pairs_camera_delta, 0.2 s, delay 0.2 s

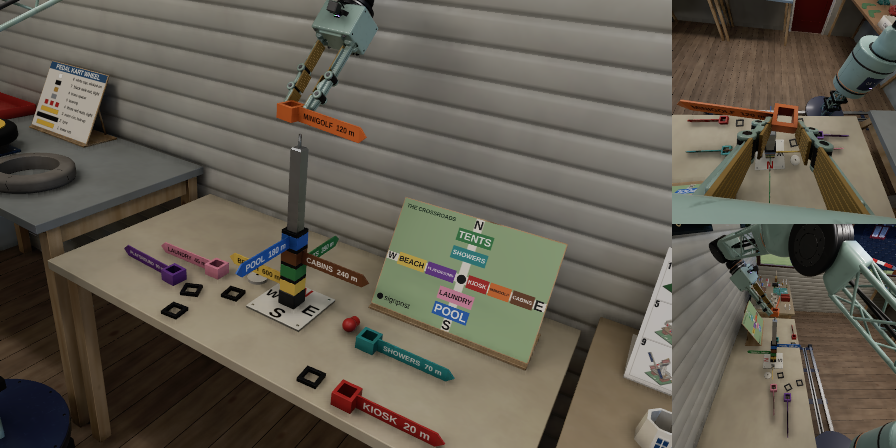R -77 -282 1251, -49 87 -8, -75 -37 55, 47. Camera 839, 8 -89 -44

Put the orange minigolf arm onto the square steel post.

position x=+18 y=+20 z=-4 rotation rx=-1.0 ry=-7.5 rz=-4.2 grip=-14
